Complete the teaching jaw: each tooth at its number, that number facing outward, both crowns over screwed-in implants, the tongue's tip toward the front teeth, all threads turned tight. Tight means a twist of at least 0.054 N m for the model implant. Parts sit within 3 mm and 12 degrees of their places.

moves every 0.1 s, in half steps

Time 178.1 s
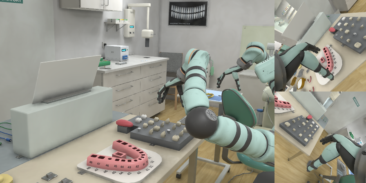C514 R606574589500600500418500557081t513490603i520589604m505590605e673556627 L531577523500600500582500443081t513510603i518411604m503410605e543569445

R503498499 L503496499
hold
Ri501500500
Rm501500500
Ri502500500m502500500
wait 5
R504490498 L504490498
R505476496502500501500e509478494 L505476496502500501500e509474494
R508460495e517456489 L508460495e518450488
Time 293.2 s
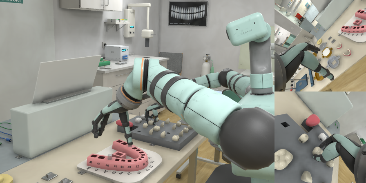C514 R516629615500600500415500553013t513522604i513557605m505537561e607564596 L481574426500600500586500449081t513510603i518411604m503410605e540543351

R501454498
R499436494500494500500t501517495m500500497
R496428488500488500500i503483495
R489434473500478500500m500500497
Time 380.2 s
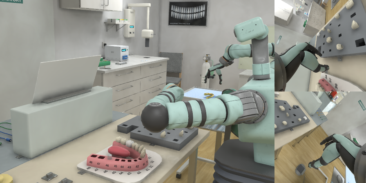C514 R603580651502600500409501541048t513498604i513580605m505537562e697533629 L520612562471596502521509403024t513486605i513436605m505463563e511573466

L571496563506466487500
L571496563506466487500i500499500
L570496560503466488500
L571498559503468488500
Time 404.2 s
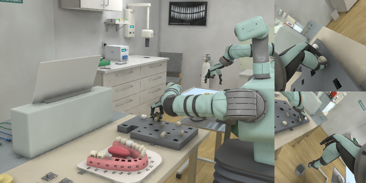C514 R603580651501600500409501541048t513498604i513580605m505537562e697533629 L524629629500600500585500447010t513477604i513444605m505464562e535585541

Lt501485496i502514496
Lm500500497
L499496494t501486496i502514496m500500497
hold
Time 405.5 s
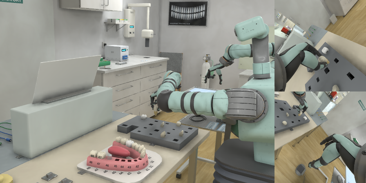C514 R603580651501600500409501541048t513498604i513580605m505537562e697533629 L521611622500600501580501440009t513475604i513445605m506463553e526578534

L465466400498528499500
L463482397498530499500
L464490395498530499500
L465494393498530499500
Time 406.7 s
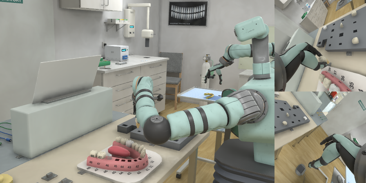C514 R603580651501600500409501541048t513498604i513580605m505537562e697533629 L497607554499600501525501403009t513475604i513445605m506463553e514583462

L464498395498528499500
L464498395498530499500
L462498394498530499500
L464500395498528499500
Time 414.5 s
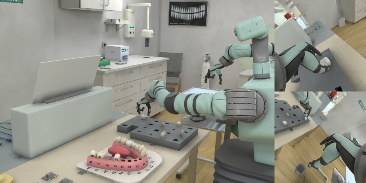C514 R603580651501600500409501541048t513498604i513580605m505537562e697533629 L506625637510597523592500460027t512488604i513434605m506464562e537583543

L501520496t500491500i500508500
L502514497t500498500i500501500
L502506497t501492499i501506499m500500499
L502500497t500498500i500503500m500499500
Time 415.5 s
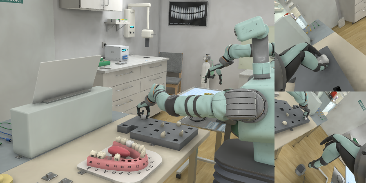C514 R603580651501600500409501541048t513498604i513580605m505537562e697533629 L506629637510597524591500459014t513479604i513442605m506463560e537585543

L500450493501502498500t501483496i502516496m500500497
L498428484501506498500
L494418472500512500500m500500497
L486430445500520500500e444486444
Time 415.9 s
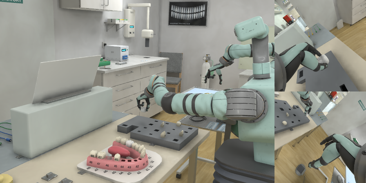C514 R603580651501600500409501541048t513498604i513580605m505537562e697533629 L506615635511597523589500455014t513479604i513442605m506463557e532581539

L478448416500528500500
L474466401498532499500m500500498
L471478398499532497500
L474488397499532497500
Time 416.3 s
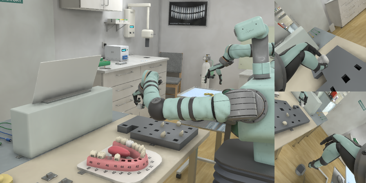C514 R603580651501600500409501541048t513498604i513580605m505537562e697533629 L500607615516597521577501436014t513479604i512442605m506463554e518584519

L474494397498532499500i503517495m500499498
L474496397498532499500
L473498396498532499500
L473498396499532497500
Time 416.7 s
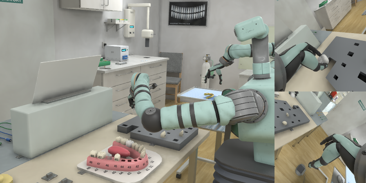C514 R603580651501600500409501541048t513498604i513580605m505537562e697533629 L494607593520597516560501420014t512479604i514442605m506462553e512587498

L473498396499532497500
L473498396498532499500
L473498396498532499500
L474498397499532497500
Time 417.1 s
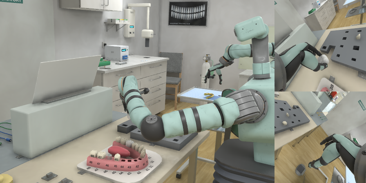C514 R603580651501600500409501541048t513498604i513580605m505537562e697533629 L488607571523597510539501408014t512479604i514442605m506462553e512588480

L473500399499532497500
L471500398498532499500
L473498396500532500500
L474498397500532500500
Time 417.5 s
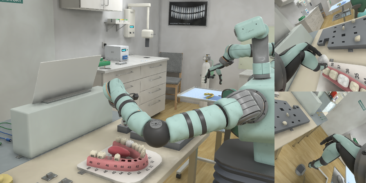C514 R603580651501600500409501541048t513498604i513580605m505537562e697533629 L482607548525597505516501401014t512479604i514442605m506462553e514587467

L473498399498532499500
L473498399498532499500
L474500397498532499500
L474502397498530499500
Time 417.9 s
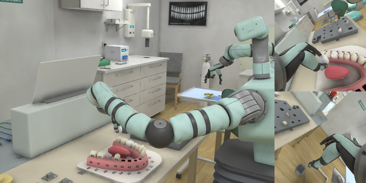C514 R603580651501600500409501541048t513498604i513580605m505537562e697533629 L476607526525597499492501400014t512479604i514442605m506462553e515584460

L475508403498530499500t503484496
L480526420498526499500
L486540441498520499500
L494544465
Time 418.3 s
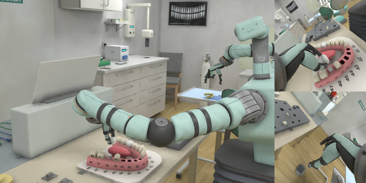C514 R603580651501600500409501541048t513498604i513580605m505537562e697533629 L471613508525597494473501404014t513479604i514442605m506462553e515583458

L498538484499504502500
L502522494
hold
hold
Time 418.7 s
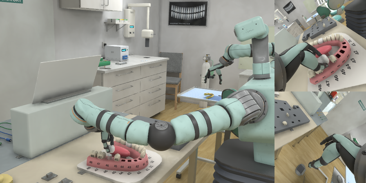C514 R603580651501600500409501541048t513498604i513580605m505537562e697533629 L471618507525597493471500404014t513479604i514442605m506462553e516585458

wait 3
L502496501
hold
L502496501
hold
hold
L503510499
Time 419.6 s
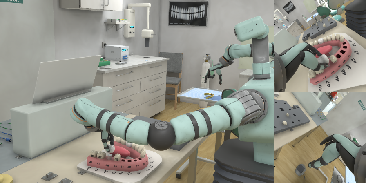C514 R603580651501600500409501541048t513498604i513580605m505537562e697533629 L471619507524597493471500404014t513479604i514442605m506462553e516585458

L502522501499500497500
L502522501
L503516499
L503514499
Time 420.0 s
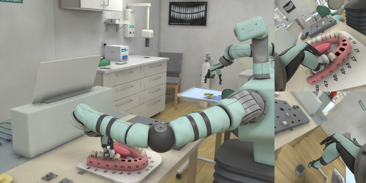C514 R603580651501600500409501541048t513498604i513580605m505537562e697533629 L471624507526596493471500404014t513479604i514442605m506462553e516588460

L503516499
L503512499e502516508
L503506499500498500500t502488497i501512497
Lt500496499i500504499
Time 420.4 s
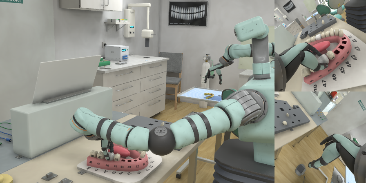C514 R603580651501600500409501541048t513498604i513580605m505537562e697533629 L471626507526596493472500404014t513479604i514442605m506462553e517590460

L503496499t500501500i500499500
Lt500501500i500499500
Lt500502500i500498500
Lt500502500i500498500
Lt500506500i500495500m500500501
Lt500505500m500501505
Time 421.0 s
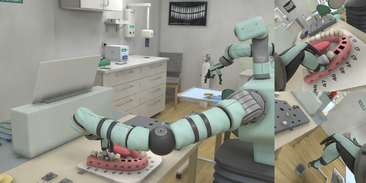C514 R603580651501600500409501541048t513498604i513580605m505537562e697533629 L471626507526596493472500404022t513484605i513437605m506462553e517590460

L503480499t500503500
L503458499t500498500i499501500m500501509
L515444517499494502500t500495500i500504500
L532440538498484503500t500498500i499500500
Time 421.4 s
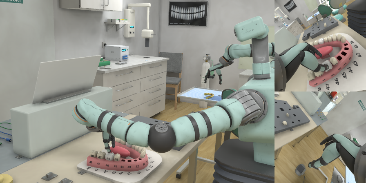C514 R603580651501600500409501541048t513498604i513580605m505537562e697533629 L473618510525596493475499403020t513483605i513438605m506464562e516587458

L548452558499478504500i500501500
L560468573499474504500
L566482579498470506500
L566492582498470506500
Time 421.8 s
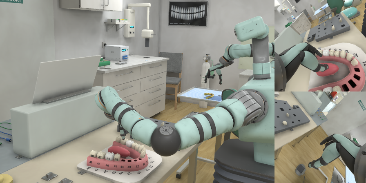C514 R603580651501600500409501541048t513498604i513580605m505537562e697533629 L486612526521598495496496400020t513484605i513438605m506463563e519587453

L566496582501472506500
L565496583501472506500e498518518
L567496584499470504500e491516528
L568496583501470506500e486510539
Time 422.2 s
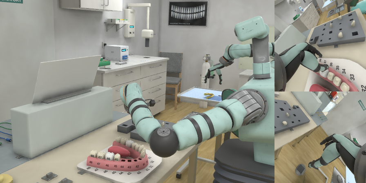C514 R603580651502600500409501541048t513498604i513580605m505537562e697533629 L500612544518598498518495402020t513484605i513438605m506463563e518590456

L568498583501472506500
L568496583499472504500
L568496583498470506500
L567496584500470507500e480502585
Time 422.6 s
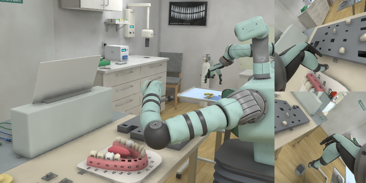C514 R603580651502600500409501541048t513498604i513580605m505537562e697533629 L514612563514599500539495408020t513484605i513438605m506463563e514589468

L567496584500472507500e484502597
L566496582498472506500e489492605
L566496582498472506500e496486612
L566496582500472507500
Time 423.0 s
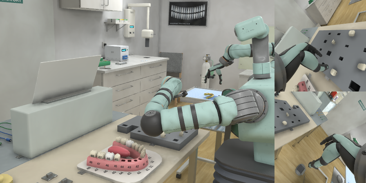C514 R603580651502600500409501541048t513498604i513580605m505537562e697533629 L528612581509600501558495419020t513484605i513438605m506463563e511587492

L567496580500470507500
L567496580499470504500
L566498579499472504500
L566502579500472507500
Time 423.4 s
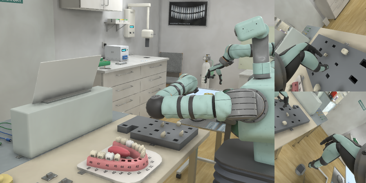C514 R603580651502600500409501541048t513498604i513580605m505537562e697533629 L542612600504600500575497434020t513484605i513438605m506463563e517580518

L558512572500474507500e556484601
L550520559499478504500e556498582
L534528539501484503500
L518532519502490501500
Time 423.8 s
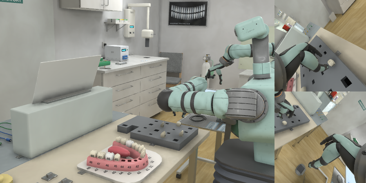C514 R603580651501600500409501541048t513498604i513580605m505537562e697533629 L552618612500600500584500446020t513484605i513438605m506463563e528578536

L507522504502494501500
L501508498
hold
hold
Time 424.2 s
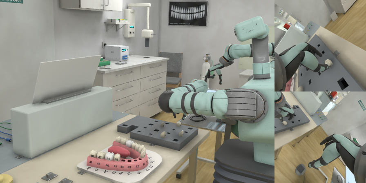C514 R603580651501600500409501541048t513498604i513580605m505537562e697533629 L552620612500600500585500447020t513484605i513438605m506463563e530580538

hold
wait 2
L501496496
hold
L501496496
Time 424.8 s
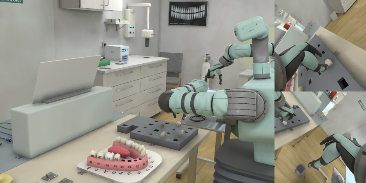C514 R603580651501600500409501541048t513498604i513580605m505537562e697533629 L552620612500600500585500447020t513484605i513438605m506463563e530580538

hold
hold
L499512497
L499526497
L502530497
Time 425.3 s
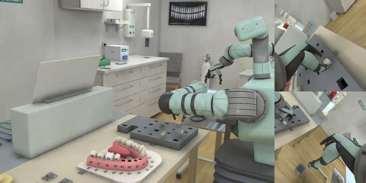C514 R603580651501600500409501541048t513498604i513580605m505537562e697533629 L552623612500600500585500447020t513484605i513438605m506463563e530582537

L502526497t500497500i500503500
L501520496t500495500i500505500
L499514497i500505500
L499506497t500495500i500505500
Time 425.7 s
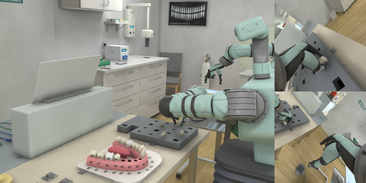C514 R603580651501600500409501541048t513498604i513580605m505537562e697533629 L552629612500600500585500447015t513480605i513442605m506463563e530585537

L501502498t500495500i500505500
hold
Lt500497499i500504499
Lt500491497i501509497m500500498
Lt501486495i502514495m500500497
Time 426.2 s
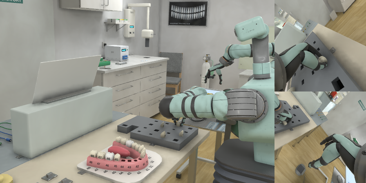C514 R603580651501600500409501541048t513498604i513580605m505537562e697533629 L552629612500600500585500447009t513477604i513446605m506463562e530585537

L501492496
L501472496t501486496i502513496m500500497
L501450496m500500497
L496428488500506500500
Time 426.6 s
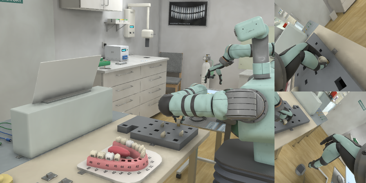C514 R603580651501600500409501541048t513498604i513580605m505537562e697533629 L552624612500600500585500447008t513476604i513446605m506463559e530582537

L488418475498512499500m500500497
L471428450498518499500
L456446425500524500500e444494421
L447466413500528500500i502514496m500500498e445516402
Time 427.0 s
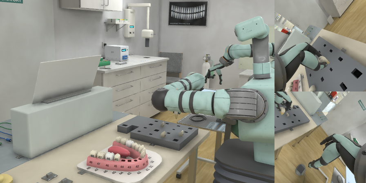C514 R603580651501600500409501541048t513498604i513580605m505537562e697533629 L546609602500600500577500436008t513476604i513446605m506463556e520576526

L443480408500528500500e451524392
L444490406498526499500e460528385
L446494407497526501500m500499498e472530382
L444498406497528501500
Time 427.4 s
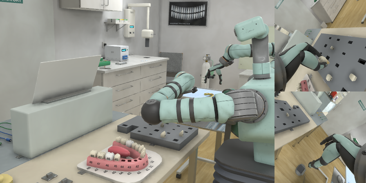C514 R603580651501600500409501541048t513498604i513580605m505537562e697533629 L534607582500600501562500422008t513476604i513446605m506463554e511582501

L444500406498528499500
L444500406500528500500
L444498406500528500500e515518378
L443498408498526499500e525514385
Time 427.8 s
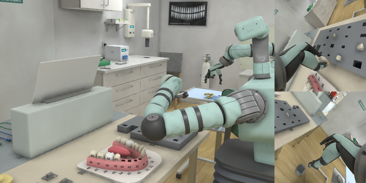C514 R603580651501600500409501541048t513498604i513580605m505537562e697533629 L521607562500600501544501410009t513476604i513446605m506462553e512586473

L443500408497526501500e532506392
L443500408499528502500e538498398
L444500406500528500500e540496409
L444498406500526500500e540494424
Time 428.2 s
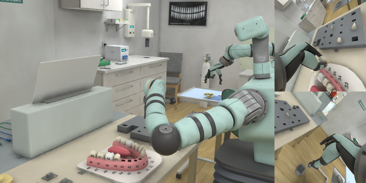C514 R603580651501600500409501541048t513498604i513580605m505537562e697533629 L509607542500600501524501403009t513476604i513446605m506462553e520586450

L443498408498526499500e536494438
L445500409498528499500e532492451
L445500409497528501500e528494461
L445500409499526502500e522498474
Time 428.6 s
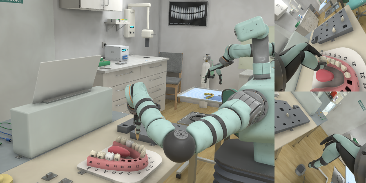C514 R603580651501600500409501541048t513498604i513580605m505537562e697533629 L496607522500600501503501400009t513476604i513446605m506462553e528585438

L447506410497526501500
L455520423498522499500
L465534441498518499500
L478540464
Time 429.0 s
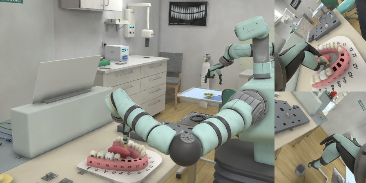C514 R603580651501600500409501541048t513498604i513580605m505537562e697533629 L486611506501600501486501401009t513476604i513446605m506462553e531586435

L492538483
L500522493
hold
L503498499
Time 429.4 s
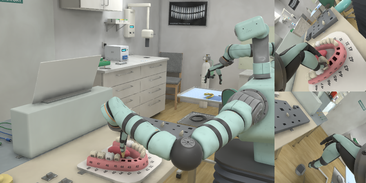C514 R603580651501600500409501541048t513498604i513580605m505537562e697533629 L484617504501600500486500401009t513476604i513446605m506462553e532589435

hold
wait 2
L502498501
L503498502
hold
